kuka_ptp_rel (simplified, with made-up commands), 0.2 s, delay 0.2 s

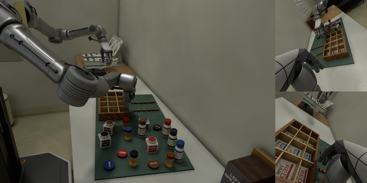R joints 44 51 -67 103 67 -35 -11, 615 -139 98, 7 7 -99, 39 92 9, 52, tips 13 16 134, 25 84 136, 7 84 135, -11 44 71. L joints 24 56 -20 111 84 -75 -34, 573 310 211, 0 0 -100, -34 94 0, 60, tips 12 -13 134, 26 -89 136, 7 -89 135, -11 -44 71. Torso joints 818. Base. Camera 310 -1050 636, 33 84 -43, 94 -34 7

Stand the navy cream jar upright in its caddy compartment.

R: PTP_REL {A1 -4.79, A2 -2.32, A3 5.35, A4 0.41, A5 -12.21, A6 -6.49, A7 14.54}
R: GRIP(55.2)
L: GRIP(59.8)
